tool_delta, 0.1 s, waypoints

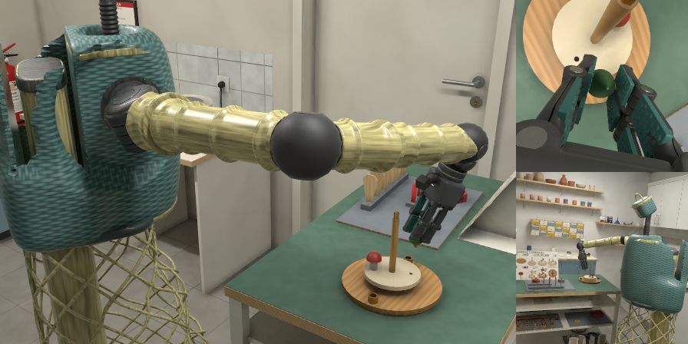R 358 657 1207, -36 93 2, -19 -10 98, 24. Base. Camera 1667, -1 39 92, 100 2 0

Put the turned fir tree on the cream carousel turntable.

R507464535501507526491 B500500500
